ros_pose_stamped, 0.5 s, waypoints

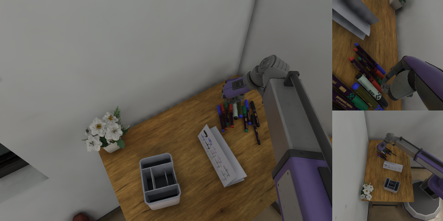R 173 -734 53, -10 -35 -93, 99 9 -14, 0, tips 17 41 121, 20 54 120, 6 36 87, -9 31 78, -18 32 71. Camera 259 -147 638, 22 -63 -75, -97 -24 -8
pose: {position: {x: 0.1733, y: -0.7339, z: 0.0530}, orientation: {x: 0.654, y: 0.734, z: -0.166, w: 0.083}}
gripper: {position: 0.0000}
thumb: {thumb_x: 0.0171, thumb_y: 0.0414, thumb_z: 0.1210}
index: {index_x: 0.0205, index_y: 0.0537, index_z: 0.1204}
middle: {middle_x: 0.0058, middle_y: 0.0362, middle_z: 0.0873}
ring: {ring_x: -0.0085, ring_y: 0.0312, ring_z: 0.0784}
little: {little_x: -0.0184, little_y: 0.0319, little_z: 0.0706}

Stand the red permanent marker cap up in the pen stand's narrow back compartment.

pose: {position: {x: 0.1728, y: -0.7357, z: 0.0223}, orientation: {x: 0.649, y: 0.735, z: -0.183, w: 0.067}}
thumb: {thumb_x: 0.0172, thumb_y: 0.0437, thumb_z: 0.1201}
index: {index_x: 0.0204, index_y: 0.0520, index_z: 0.1199}
middle: {middle_x: 0.0058, middle_y: 0.0361, middle_z: 0.0873}
ring: {ring_x: -0.0086, ring_y: 0.0315, ring_z: 0.0786}
little: {little_x: -0.0180, little_y: 0.0321, little_z: 0.0709}
